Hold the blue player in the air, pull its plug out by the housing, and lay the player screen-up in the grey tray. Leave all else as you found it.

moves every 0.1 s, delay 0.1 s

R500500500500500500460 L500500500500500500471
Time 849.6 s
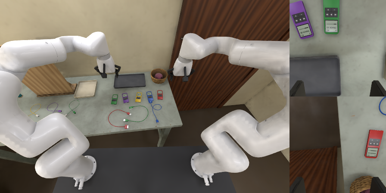C552 R556636394500600500400500499089e607557301 L439639406500600500400500499089e394560310

R497499497501500500460 L505501499
R493498493502499500460 L512504498500499500500
R485496484505498500472 L527508495
R478494475508498501500 L541513493500498500500
R471493467510497501500 L553515490500497500500
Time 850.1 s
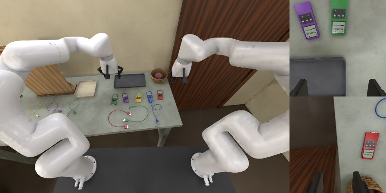C552 R552635390500600504400500497044e607555298 L445641405500600500400500497075e395560311

R468492464510497501500 L558517489500496500500
R467491463511496501500 L559518489500496500500
R467490463511496501500 L561518489501497500500
R467491463511496501500 L561517490501497500500
R467491463511497501500 L560518489501496500500
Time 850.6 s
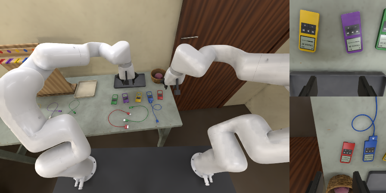C552 R537630373498597523400500491044e613555286 L473649400500600500400500492060e404564320

R466491463511497501500e508503488 L560518490501496500500
R467491463511496501500e504501489 L560517489501497500500
R469492466510496501500 L556516490500497500500
R473493470508497501500 L548515491500497500500
R481495479506498501500 L534509495
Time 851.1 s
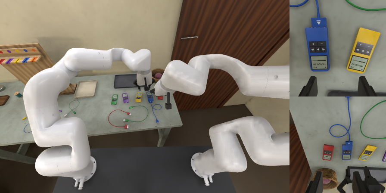C552 R523626357495592538401500486044e617557281 L498657395500600499401500486060e418571329

R489497487 L520506497501499500500
hold
R498499499
L500500500
hold
hold
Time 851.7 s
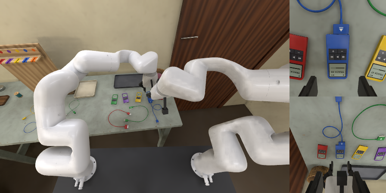C552 R517625351493590543401500484044e617557281 L508659393500600500401500484060e425575331

L500504500
L500509500
L500518500
R500500500501500500500 L500523500
L500522500
R500500500 L499517499
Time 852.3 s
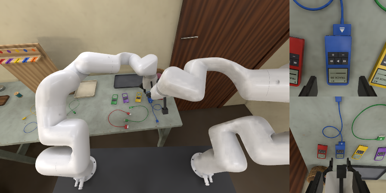C552 R517625352493590543401500484044e617557281 L508665393500600500401500484060e425577332

L501508500
hold
hold
L499499500500500500460
L500499500500500500460
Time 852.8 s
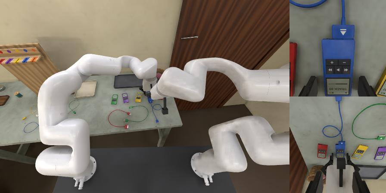C552 R517625352493590544401500484044e617557281 L508670393500600500401500484060e425578333

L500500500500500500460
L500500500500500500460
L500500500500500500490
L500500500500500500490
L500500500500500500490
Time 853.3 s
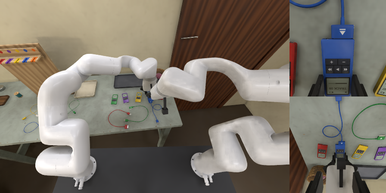C552 R517625352493590544401500484044e617557281 L508669393500600500401500484039e425578333

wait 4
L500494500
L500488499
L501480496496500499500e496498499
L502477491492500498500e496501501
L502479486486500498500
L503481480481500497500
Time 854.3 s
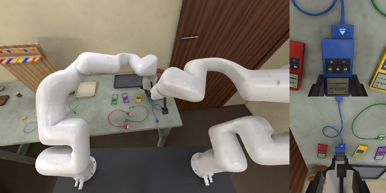C552 R517625352493590544401500484044e617557281 L508663391501600496401500484040e424577332

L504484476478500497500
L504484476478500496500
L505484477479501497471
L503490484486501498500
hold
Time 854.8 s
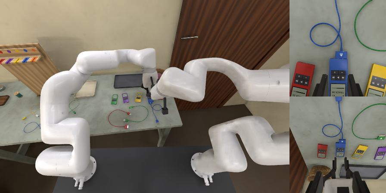C552 R517625352493590544401500484044e617557281 L510655382506595468401501484029e425582336

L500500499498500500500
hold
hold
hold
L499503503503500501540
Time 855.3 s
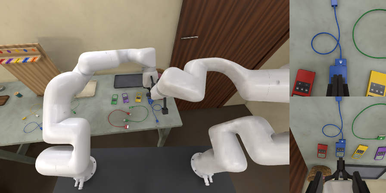C552 R517625352493590544401500484044e617557281 L510654380506591460401500485000e426584337

L499505506507500501540
L498509512513501502540
L497512517518501503540
L496516519521501503527
L496516519521501503500
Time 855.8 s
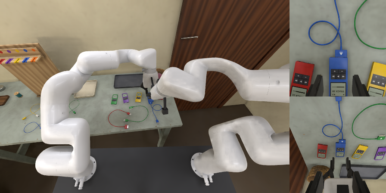C552 R517625352493590544401500484044e617557281 L510656383504595470401500485043e425580335

L497516516519500502500
L498516512514500502500
L499518506508500501500
L499520504
L500518500
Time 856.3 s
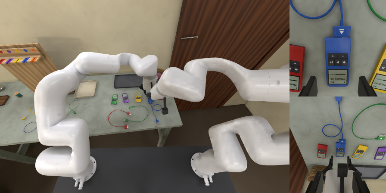C552 R517625352493590544401500484044e617557281 L508664391500600499401500486060e424576331

L500510500501500500500
L501503500
L500501500
hold
L500500500500500500460
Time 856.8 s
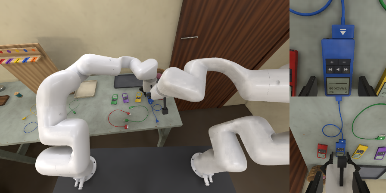C552 R517625352493590544401500484044e617557281 L508669391500600500401500486060e425577332

L500499500500500500460
L500500500500500500460
L500500500500500500460
L500500500500500500490
L500500500500500500490
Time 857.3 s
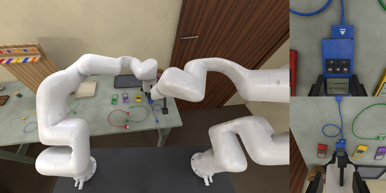C552 R517625352493590544401500484044e617557281 L508669391500600500401500486039e425577332

L500500500500500500490
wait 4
L500494500
L500488499499500499500
L501480497496500499500
L501477493492500499500
L502478487486500498500
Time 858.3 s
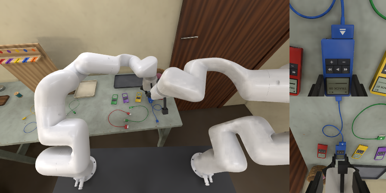C552 R517625352493590544401500484044e617557281 L508664390501600497401500486039e424576332

L504481482481499497500
L503484480478499497500
L504484479478499497500
L504484480479500497500
L504486482481500497500
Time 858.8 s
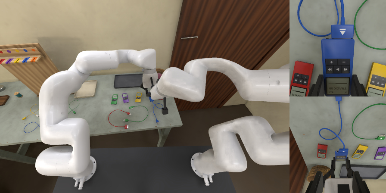C552 R517625352493590544401500484044e617557281 L510655382505594468401500485039e425580334

L502490487486500498500
L501495493492500499500
L501498496496500500500
hold
hold
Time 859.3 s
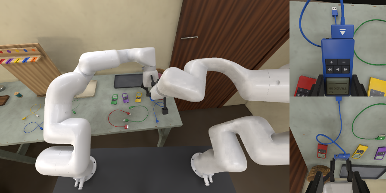C552 R517625352493590544401500484044e617557281 L511652377507588452401500484039e427585337

hold
hold
R496510504 L500500500
R492521509
R488533513
